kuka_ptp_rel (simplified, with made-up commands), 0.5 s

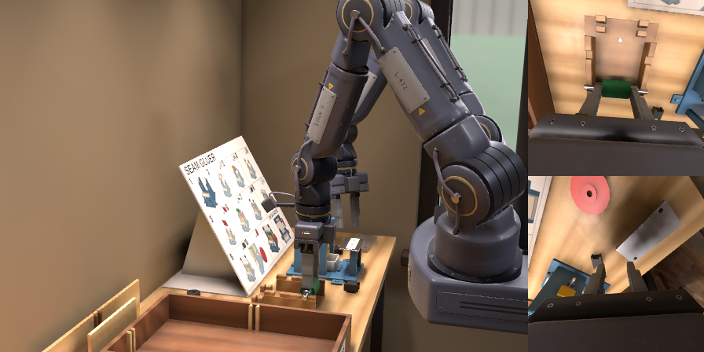R joints 10 31 -14 116 -10 38 36, 351 -294 72, -14 16 -98, -75 -66 0, 36. L joints -35 46 -19 120 -15 23 35, 365 82 61, 1 0 -100, 0 -100 0, 47. Torso joints 531. Base. Camera 105 1397 552, 26 -94 -21, -96 -27 2

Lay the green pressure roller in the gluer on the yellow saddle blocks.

R: PTP_REL {A1 0.02, A2 -0.03, A3 0.00, A4 0.05, A5 -0.01, A6 -0.05, A7 -0.02}
L: PTP_REL {A1 -2.96, A2 -5.83, A3 0.17, A4 -0.65, A5 0.69, A6 7.09, A7 0.59}
L: GRIP(37.7)
